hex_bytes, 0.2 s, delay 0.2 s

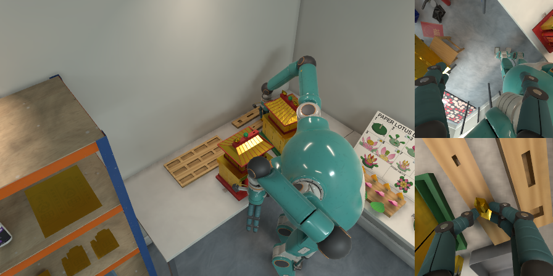R 280 1486 1639, -1 100 2, -26 -2 97, 14, tips 0 -15 146, 12 16 147, -12 14 146. L 115 1068 693, 0 100 0, 27 0 96, 126, tips 0 75 145, 12 -74 147, -12 -74 147. Base. Camera 2268, -4 71 71, 100 5 0

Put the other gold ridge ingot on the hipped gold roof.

803800745800800800EDE8008247F58007EA7FA8008127F4800800800800800800000800800800800800800800800800800800800
